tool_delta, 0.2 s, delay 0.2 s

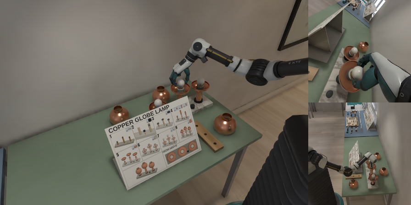R 120 629 929, 1 100 1, -97 1 -26, 50, tips 15 14 124, 24 79 126, 6 79 125, -10 40 66, -22 40 59. Base. Camera 857, -3 64 77, 100 5 0

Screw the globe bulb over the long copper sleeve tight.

R500501499499500460488t500502500i500490500m500491500r500500500l501500499 B500500500
